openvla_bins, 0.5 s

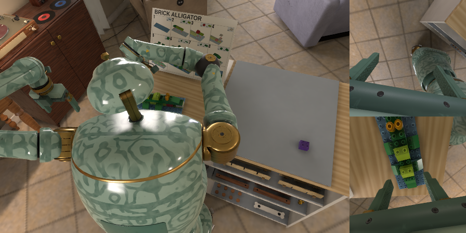R -137 -136 1011, 11 57 82, -24 81 -53, 61. L -439 -30 882, 11 56 82, 99 -2 -11, 110. Base. Camera 857, -11 -56 -82

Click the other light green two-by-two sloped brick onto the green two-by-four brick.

177 137 78 128 128 128 186 128 128 128 128 128 128 255 128 128 128
